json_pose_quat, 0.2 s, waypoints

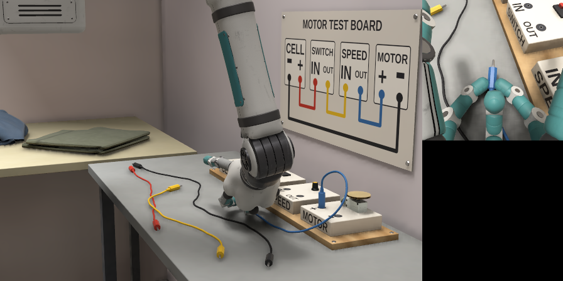R 450 -161 23, 19 81 -56, 48 -57 -67, 74, tips 0 -107 138, 111 -36 129, 8 6 143, 12 -14 97, -10 -7 145. Base. Camera -40 -1259 383, 35 92 -20, 93 -36 -1
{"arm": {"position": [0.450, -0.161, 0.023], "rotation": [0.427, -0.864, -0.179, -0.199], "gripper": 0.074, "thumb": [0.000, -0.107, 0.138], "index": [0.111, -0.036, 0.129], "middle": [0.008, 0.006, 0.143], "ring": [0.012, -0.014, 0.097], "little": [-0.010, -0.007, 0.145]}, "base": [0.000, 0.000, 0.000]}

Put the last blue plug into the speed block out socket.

{"arm": {"position": [0.454, -0.164, 0.048], "rotation": [0.393, -0.866, -0.235, -0.201], "gripper": 0.071, "index": [0.112, -0.036, 0.129], "middle": [-0.003, -0.003, 0.134], "ring": [0.012, -0.017, 0.093], "little": [0.002, 0.001, 0.136]}}
